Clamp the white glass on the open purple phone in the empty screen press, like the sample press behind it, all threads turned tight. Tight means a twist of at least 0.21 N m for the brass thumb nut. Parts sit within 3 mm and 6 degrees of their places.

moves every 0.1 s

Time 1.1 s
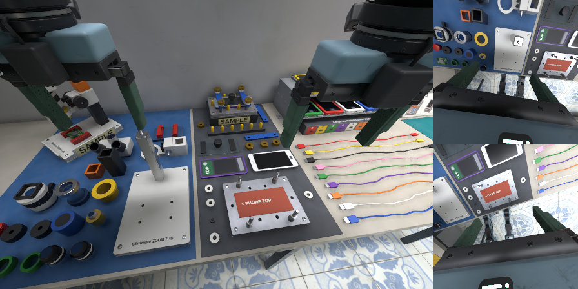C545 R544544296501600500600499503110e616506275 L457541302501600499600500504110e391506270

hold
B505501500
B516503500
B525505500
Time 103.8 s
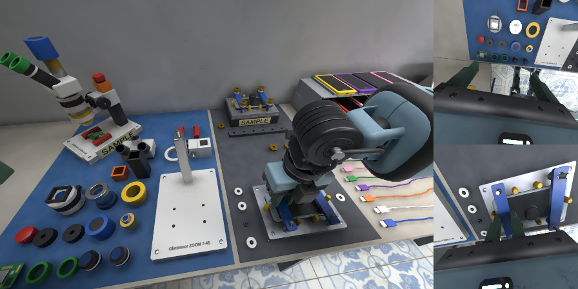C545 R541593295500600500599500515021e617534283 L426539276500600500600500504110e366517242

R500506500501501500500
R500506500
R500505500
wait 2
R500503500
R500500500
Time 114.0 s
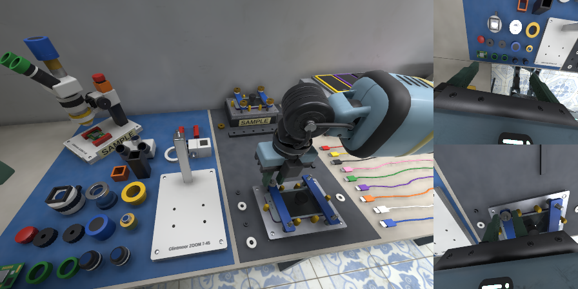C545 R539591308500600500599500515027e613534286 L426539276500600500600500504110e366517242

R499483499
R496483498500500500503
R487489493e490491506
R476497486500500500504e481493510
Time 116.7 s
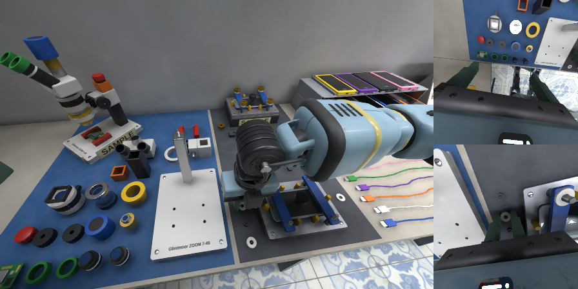C545 R519603297500600500599500515021e596538295 L426539276500600500600500504110e366517242

hold
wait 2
R500495500500500500490
R502488499
R507478495e506485496
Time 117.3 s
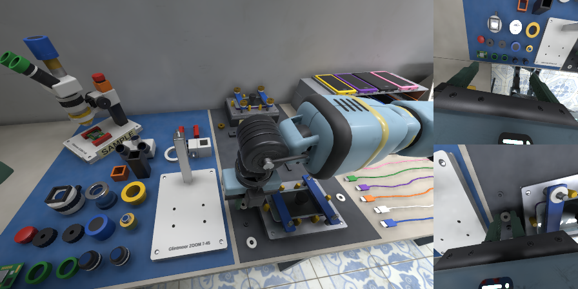C545 R520599296500600499599500515020e597537295 L426539276500600500600500504110e366517242

R514469490e514480492
R525467483e526481486
R535472478e535484479
R538482477
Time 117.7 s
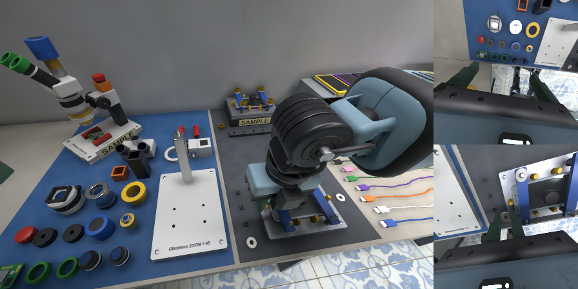C545 R532586289499600500599501515020e608529289 L426539276500600500600500504110e366517242

R535491478
R526497483500500499500
R516500489
R508504495
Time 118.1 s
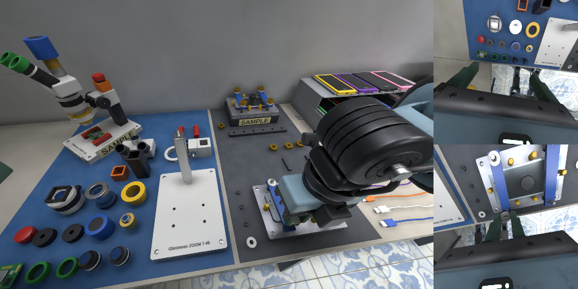C545 R542584282500600500599500515020e619528281 L426539276500600500600500504110e366517242

R502507499
R500507500
R500505501
hold
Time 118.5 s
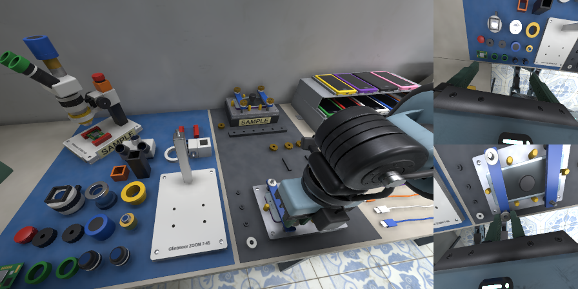C545 R543587282500600500599500515020e620530280 L426539276500600500600500504110e366517242

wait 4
R500501499
R500502499
R500505500
R500507500
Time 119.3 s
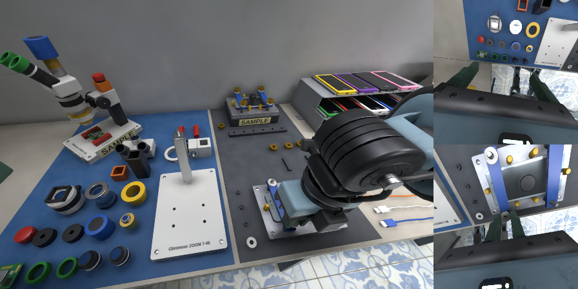C545 R543588282500600500599500515020e620531281 L426539276500600500600500504110e366517242

R500509500
R500509500
R500507500
R500505500
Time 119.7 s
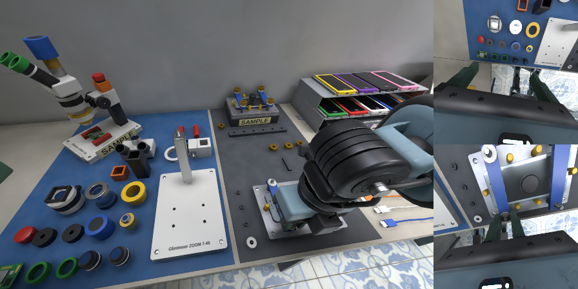C545 R543592282500600500599500515020e620533281 L426539276500600500600500504110e366517242

R500503500
hold
hold
R500501500500500500510
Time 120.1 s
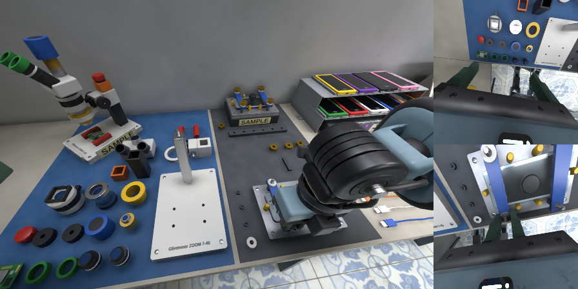C545 R543592282500600500599500515020e620533281 L426539276500600500600500504110e366517242

R500501500500500500507
hold
hold
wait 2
R500493500
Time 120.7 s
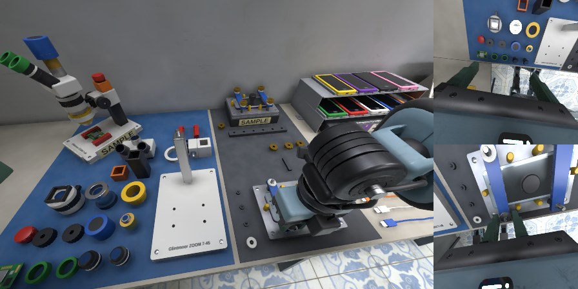C545 R543593282500600500599500515027e620534281 L426539276500600500600500504110e366517242

R500486500e500490500
R499483500e500486498
R496483499500500500503
R486489496
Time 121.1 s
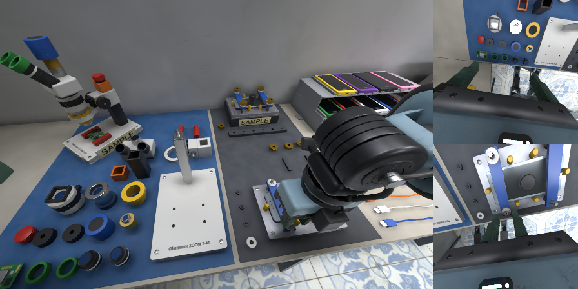C545 R542586282500600500599500515028e619529281 L426539276500600500600500504110e366517242

R474497493500500500504
R464504489
R459508487
R468516490e464504520
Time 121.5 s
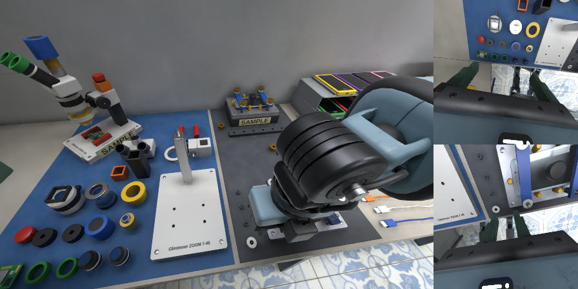C545 R528587277500600500599500515032e603528291 L426539276500600500600500504110e366517242

R481522494e478507513
R493520498
R499513500
R500506500
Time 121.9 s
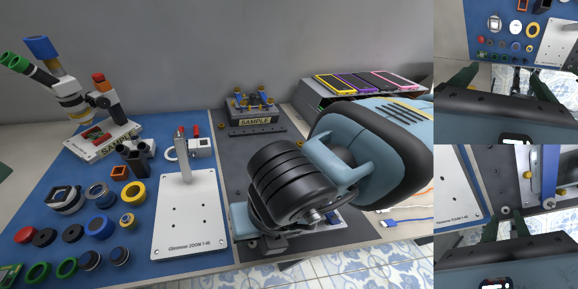C545 R522594276500600500599500515032e597531294 L426539276500600500600500504110e366517242

hold
hold
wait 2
R500503500
R500507500
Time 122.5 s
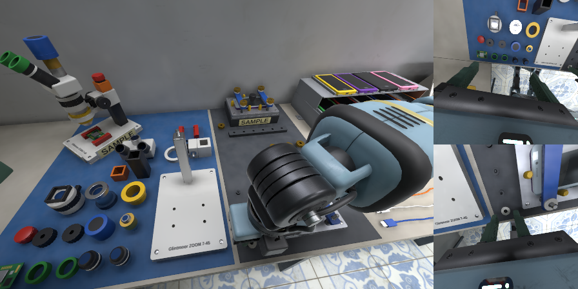C545 R523596276500600500599500515032e597532294 L426539276500600500600500504110e366517242

R500512500
R500515500
R500514500
R500509500
